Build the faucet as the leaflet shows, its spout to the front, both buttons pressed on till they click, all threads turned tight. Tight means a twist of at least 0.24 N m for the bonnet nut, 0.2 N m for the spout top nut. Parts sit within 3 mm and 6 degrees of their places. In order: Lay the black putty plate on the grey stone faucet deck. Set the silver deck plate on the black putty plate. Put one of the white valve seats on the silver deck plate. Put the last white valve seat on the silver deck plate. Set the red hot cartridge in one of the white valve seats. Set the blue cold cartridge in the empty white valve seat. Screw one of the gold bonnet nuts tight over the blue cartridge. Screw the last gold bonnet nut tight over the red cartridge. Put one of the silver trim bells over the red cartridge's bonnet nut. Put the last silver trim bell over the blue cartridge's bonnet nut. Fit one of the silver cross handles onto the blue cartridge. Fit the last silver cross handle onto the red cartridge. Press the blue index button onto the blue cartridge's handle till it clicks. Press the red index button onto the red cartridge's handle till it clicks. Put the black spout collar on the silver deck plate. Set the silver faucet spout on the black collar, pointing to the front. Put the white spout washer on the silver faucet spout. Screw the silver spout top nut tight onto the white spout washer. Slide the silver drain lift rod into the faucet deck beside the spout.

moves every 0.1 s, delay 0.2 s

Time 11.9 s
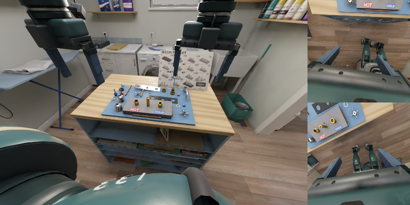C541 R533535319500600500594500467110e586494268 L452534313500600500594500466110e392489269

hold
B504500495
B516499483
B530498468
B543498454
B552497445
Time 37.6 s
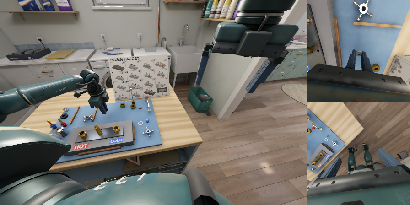C541 R547535307500600500594500467110e602495258 L433607350501600501503499600016e384548294

L535486457499525500500
L534486459499523499500
L529488466499520499500
L521492474499515500500
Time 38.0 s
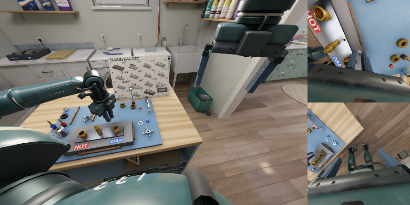C541 R547535307500600500594500467110e601495258 L446601333500600501536499593016e383547292

L513499484499509500500
L506504494
L502505498
L500502500
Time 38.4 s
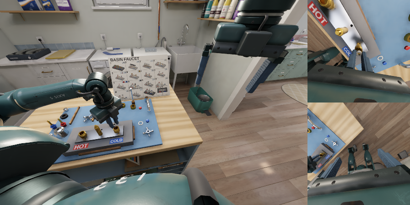C541 R547535307500600500594500467110e601495258 L456598321501600500557500582016e385549296

hold
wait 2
L500504500
L500508500
L500509500
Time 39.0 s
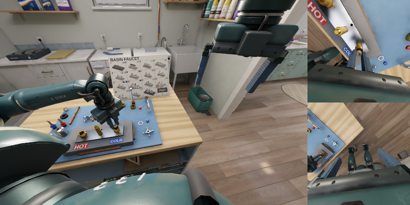C541 R547535307500600500594500467110e602495258 L456598321501600500557500582016e385549296

L500507500
L500504500
hold
hold
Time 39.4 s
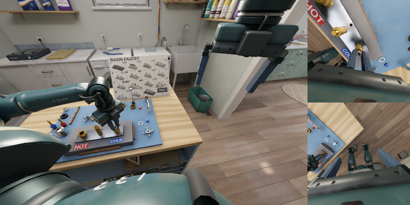C541 R547535307500600500594500467110e602495258 L456602321501600499557500582016e385550295

hold
L500500500501500500510
L500500500501500500508
hold
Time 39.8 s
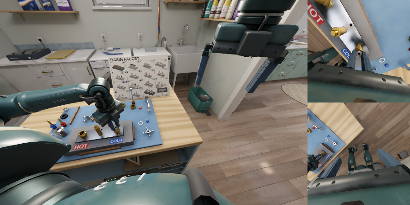C541 R547535307500600500594500467110e602495258 L456602321501600500557500582017e385550295

hold
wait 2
L500493500
L499483500
L494470500
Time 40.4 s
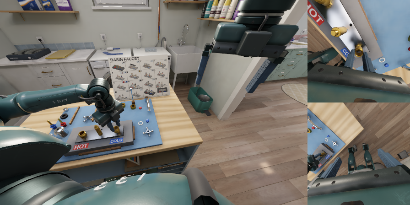C541 R547535307500600500594500467110e602495258 L456602321501600500557499582024e385550295

L486463500500500500509
L470470500
L455483500
L446498499
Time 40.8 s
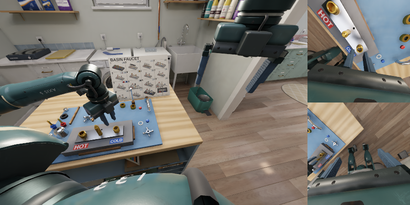C541 R547535307500600500594500467110e601495258 L451589321501600501557499582031e383546293

L440509500
L439514500e489472448
L440514500e495480457
L439514500
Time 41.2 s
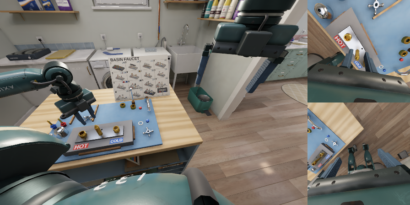C541 R547535307500600500594500467110e602495258 L427589321501600500557499582033e373532271

L440514499
L440513499
L439514499
L440514500e500500490
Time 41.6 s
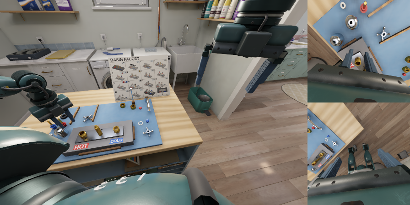C541 R547536307500600500594500467110e602495258 L400595321501600500557499582033e372524255

L442515500
L454522500
L468528500
L483526500
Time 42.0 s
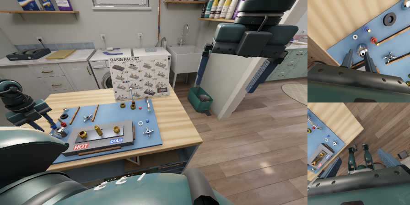C541 R547536307500600500594500467110e602495258 L375602322501600501557499582033e372523250

L494519500
L500509500
hold
hold
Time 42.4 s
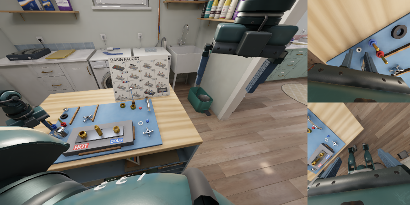C541 R547536307500600500594500467110e602495258 L368612321501600501557499582033e372525253

L500500501
hold
hold
hold
L500506500
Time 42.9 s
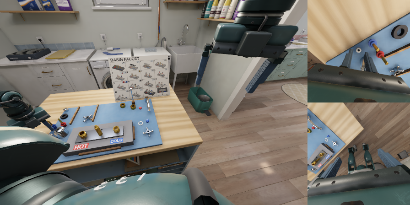C541 R547536307500600500594500467110e602495258 L368612322501600501557499582033e372525254

L500512500
L500514500
L500512500
L500507500
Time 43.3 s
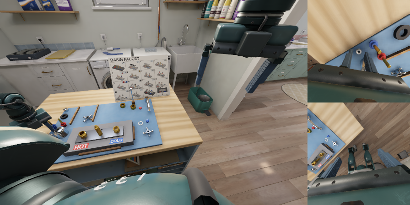C541 R547536307500600500594500467110e602495258 L368616322501600501557499582033e372525255

hold
hold
L500500499500500500480
hold
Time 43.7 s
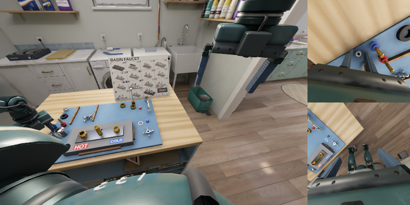C541 R547536307500600500594500467110e602495258 L368618322501600501557499582033e372526256

hold
hold
hold
hold
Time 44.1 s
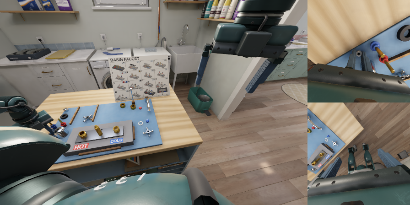C541 R547536307500600500594500467110e602495258 L368618322501600501557499582016e372526256

L500492500500500500496
L502483500
L507470500e501494487
L514460499e501494484
L530461496
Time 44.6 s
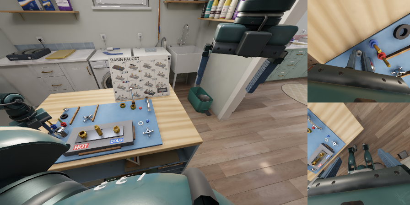C541 R547536307500600500594500467110e602495258 L369613321501600501557499582016e372525254

L545471494
L556484493
L560494493
L561498492e499505510
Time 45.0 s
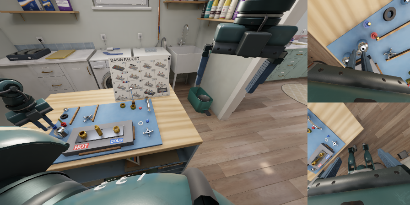C541 R547536307500600500594500467110e602495258 L384598319500600501557499582016e372522248

L560499493e498509516
L551499494500501499500e498510518
L540500495
R500500500 L524504497
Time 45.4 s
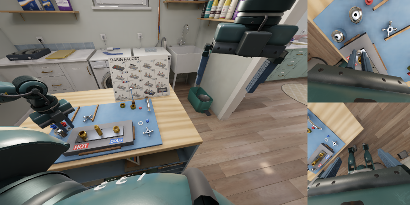C541 R547535307500600500594500467110e601495258 L410597316500600501557499582016e372522252

L511507499
L503505500
hold
hold
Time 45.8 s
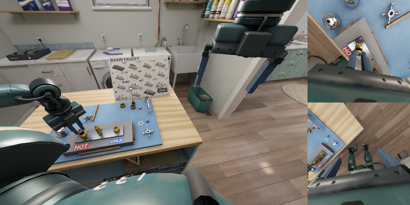C541 R547536307500600500594500467110e602495258 L419599314501600500558499582016e372525258

hold
L500500500
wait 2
L500504500
L500508500
L499509500
L499508500
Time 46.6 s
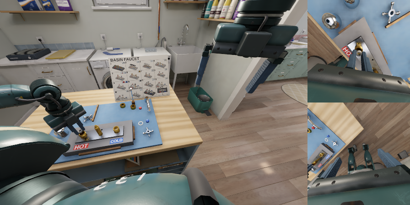C541 R547536307500600500594500467110e602495258 L419599314501600500558499582016e372525258

hold
hold
L500500500
hold
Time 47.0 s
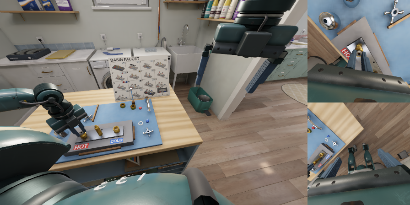C541 R547536307500600500594500467110e602495258 L419603314501600500558499582016e372526259

hold
L500500500500500500510
L500500500500500500508
hold
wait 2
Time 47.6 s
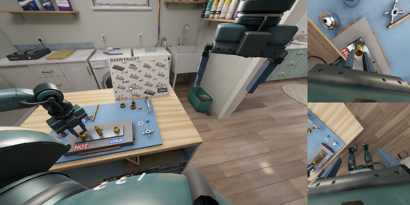C541 R547536307500600500594500467110e602495258 L419603314501600500558499582024e372526259

hold
L500495500
L498492501
L490493506
L479496511
L468498516
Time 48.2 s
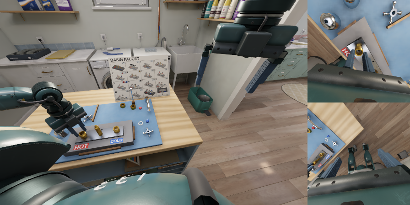C541 R547536307500600500594500467110e602495258 L418601315501600501558499582024e372525258

L459498521
L454498524500500501500
L452498524e499507504
L453498524
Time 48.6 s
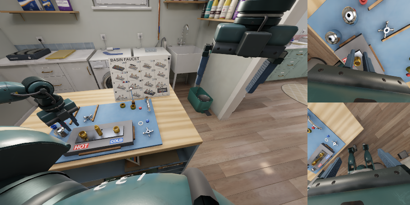C541 R547536307500600500594500467110e602495258 L405599322501600500558499582024e372524257

L456498523
L462498519
L473499514
L485503508
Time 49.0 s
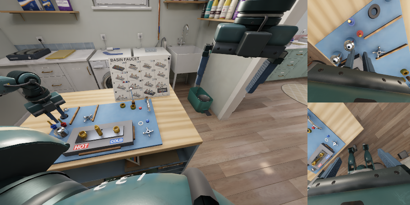C541 R547536307500600500594500467110e602495258 L385599333501600500558499582024e372527260

L494506504
L498505501
hold
hold
